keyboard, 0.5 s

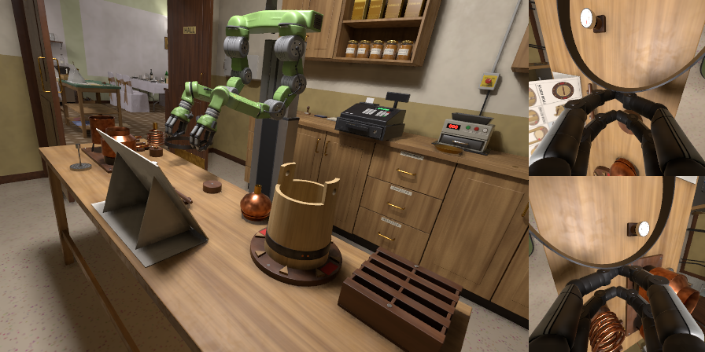R -426 330 1323, -32 89 -33, -61 -46 -65, 0, tips 17 -3 145, 18 6 145, -18 3 145, -18 -6 145. L -264 331 1170, -31 89 -34, 61 46 65, 0, tips 18 3 145, 18 -6 145, -18 -4 146, -18 4 145. Base. Camera 484, 4 35 94, 99 -11 0

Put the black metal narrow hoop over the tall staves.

R> r104 L> r104
